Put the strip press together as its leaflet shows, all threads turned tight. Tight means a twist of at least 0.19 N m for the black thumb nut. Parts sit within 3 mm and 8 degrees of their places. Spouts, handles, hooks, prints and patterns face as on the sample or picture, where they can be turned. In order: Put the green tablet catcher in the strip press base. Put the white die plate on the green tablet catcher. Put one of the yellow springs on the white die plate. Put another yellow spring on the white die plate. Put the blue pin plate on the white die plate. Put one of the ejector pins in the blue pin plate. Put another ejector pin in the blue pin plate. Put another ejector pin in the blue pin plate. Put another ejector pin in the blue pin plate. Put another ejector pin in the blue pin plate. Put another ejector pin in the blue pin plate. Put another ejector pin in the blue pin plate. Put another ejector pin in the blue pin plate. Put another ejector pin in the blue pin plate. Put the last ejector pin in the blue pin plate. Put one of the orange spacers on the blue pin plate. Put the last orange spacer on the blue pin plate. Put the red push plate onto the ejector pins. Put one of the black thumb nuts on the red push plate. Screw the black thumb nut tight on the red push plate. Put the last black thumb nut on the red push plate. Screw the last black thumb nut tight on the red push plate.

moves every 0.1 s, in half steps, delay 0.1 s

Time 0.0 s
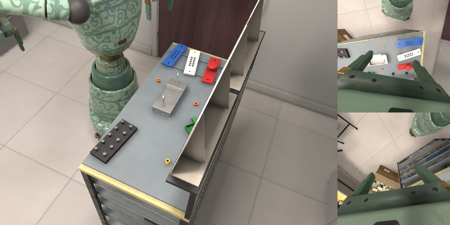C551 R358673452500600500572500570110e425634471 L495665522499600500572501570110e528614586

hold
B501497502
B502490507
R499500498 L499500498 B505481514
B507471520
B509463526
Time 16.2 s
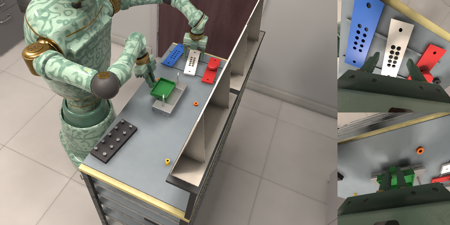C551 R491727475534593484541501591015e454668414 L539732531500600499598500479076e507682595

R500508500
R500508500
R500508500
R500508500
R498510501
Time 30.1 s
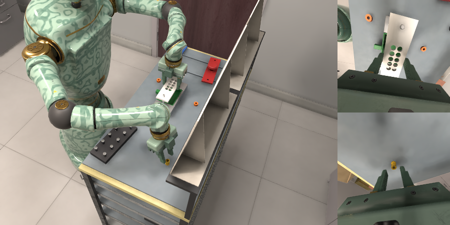C551 R508730384519597485563500578035e426672385 L510717466499600500591500458055e510671537

hold
L498500501
L498504501
L498506501
L500506500
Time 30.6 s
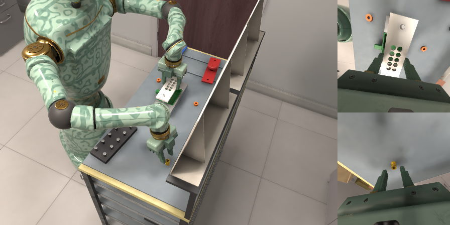C551 R508730384519597485563500578035e426672385 L510718466499600500591500458055e510672537

L500506500
hold
hold
hold
L498510501
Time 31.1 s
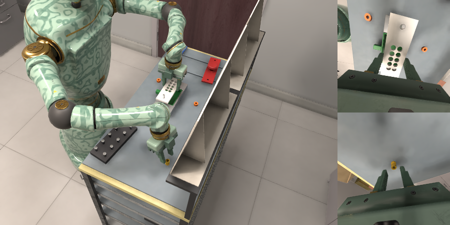C551 R508730384519597485563500578035e426672385 L510719466499600500591500458055e510673537

L498524501
L498532501
L498534501
L498534501
L498532501
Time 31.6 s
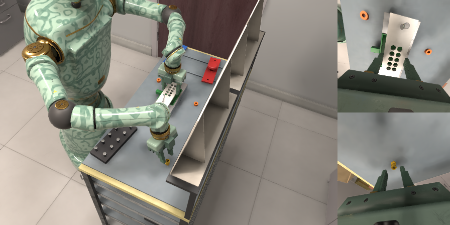C551 R508730384519597485563500578035e426672385 L510727466499600500591500458055e510678538

L498522501
L498514501
hold
L500500500500500500510
hold
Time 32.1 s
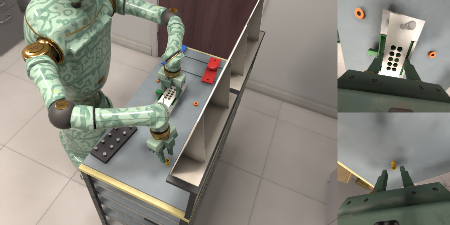C551 R508730384519597485563500578035e426671385 L510731465499600499591500458055e510681538

hold
hold
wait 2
R500512500 L503488500499498498500
R503524500 L512476499499494498500
R504530499 L532470499498484494500
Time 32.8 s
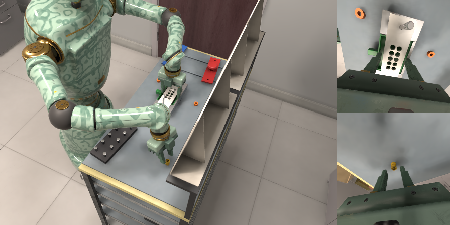C551 R509732384519597485563500578035e426673386 L512729465500600499592500460065e510679538

R505526496 L554472503496474491500
R502520496 L567476514492468489500
R502512499500500500478 L570482526491466487469
L570488536491466487500
R500500500 L569492541489466488500
